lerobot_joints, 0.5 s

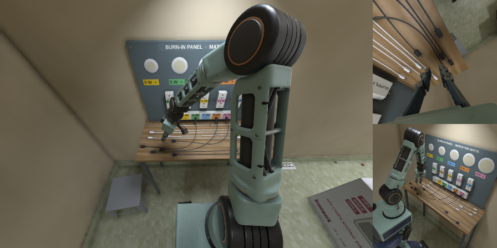R joints 4 29 30 119 4 20 -51, 452 248 101, 13 34 -93, -93 36 0, 26. Torso joints 307. Base. Camera 0 133 684, 69 -1 -72, -2 -100 0
{"j1.pos": 3.6, "j2.pos": 29.2, "j3.pos": 30.0, "j4.pos": 119.3, "j5.pos": 3.9, "j6.pos": 20.4, "j7.pos": -50.7, "grip.pos": 19, "t1.pos": 307.3, "forward.pos": 0.0, "left.pos": 0.0, "turn_left.pos": 0.0}

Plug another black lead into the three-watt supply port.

{"j1.pos": -3.2, "j2.pos": 36.8, "j3.pos": 33.1, "j4.pos": 115.2, "j5.pos": -1.7, "j6.pos": 20.5, "j7.pos": -55.9, "grip.pos": 19, "t1.pos": 307.3, "forward.pos": 0.0, "left.pos": 0.0, "turn_left.pos": 0.0}
